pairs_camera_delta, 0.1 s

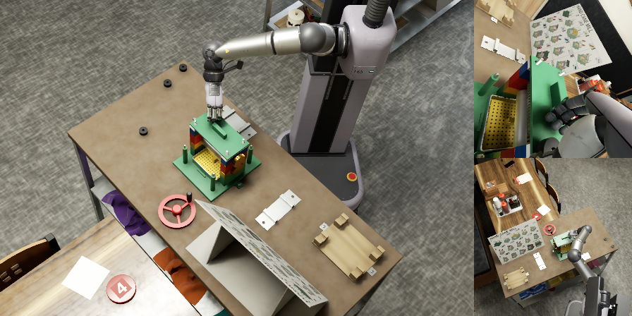R -64 -143 1814, -6 54 84, 4 84 -54, 40, tips 8 9 105, 18 62 105, 3 60 104, -11 63 102. Base. Camera 1646, 6 -54 -84

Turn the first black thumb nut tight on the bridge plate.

position x=+30 y=-16 z=+11 rotation rx=+0.0 ry=+0.1 rz=-0.3 grip=-7 thumb thumb_x=+5 thumb_y=+8 thumb_z=+0 index index_x=+0 index_y=+0 index_z=+0 middle middle_x=+1 middle_y=+2 middle_z=+0 ring ring_x=+0 ring_y=+0 ring_z=+0 | base forward=+0 left=+0 turn_left=+0.0
